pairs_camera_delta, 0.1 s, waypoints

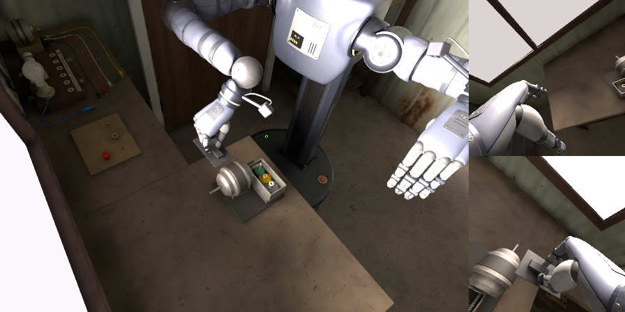R -57 -25 863, -6 58 81, -81 45 -38, 6, tips 15 31 125, 16 60 126, 7 45 63, -10 42 57, -22 41 52. L 331 18 601, -5 58 81, 71 -55 44, 96, tips 15 12 123, 21 -106 124, 4 -106 125, -13 -107 122, -28 -104 102. Base. Camera 1652, 5 -58 -81

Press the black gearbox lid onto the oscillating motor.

R: position x=+110 y=+28 z=-13 rotation rx=+0.1 ry=-0.2 rz=-0.8 grip=-6 thumb thumb_x=+1 thumb_y=+9 thumb_z=-2 index index_x=+2 index_y=-8 index_z=-3 middle middle_x=+0 middle_y=+0 middle_z=+0 ring ring_x=+0 ring_y=-1 ring_z=+1 little little_x=+1 little_y=-1 little_z=+0 | L: position x=+1 y=+0 z=+1 rotation rx=+0.0 ry=+0.0 rz=+0.0
